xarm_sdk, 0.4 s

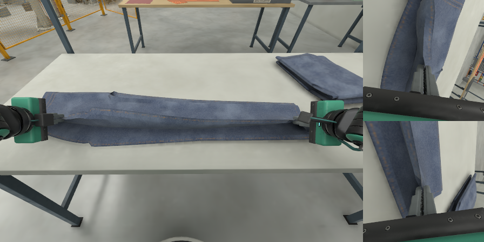R 495 -368 870, 75 1 -67, 67 1 75, 3. L 497 383 878, 74 1 -67, 67 1 74, 3. Base. Head 0 46. Camera 133 0 1240, 70 0 -72, 0 -100 0
right.set_servo_cartesian([494.6, -368.0, 870.1, 131.8, 0.1, 90.5])
right.set_gripper_position(21)
left.set_servo_cartesian([496.8, 383.4, 877.5, 132.0, 0.0, 90.7])
left.set_gripper_position(21)
base.move(0.0, 0.0, 0.0)
head.move(0.0, 45.8)

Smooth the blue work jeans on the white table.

right.set_servo_cartesian([484.9, -369.4, 850.3, 128.8, -0.1, 90.3])
right.set_gripper_position(0)
left.set_servo_cartesian([480.1, 383.4, 849.2, 128.9, -0.2, 90.9])
left.set_gripper_position(13)
base.move(-0.2, 0.0, 0.0)
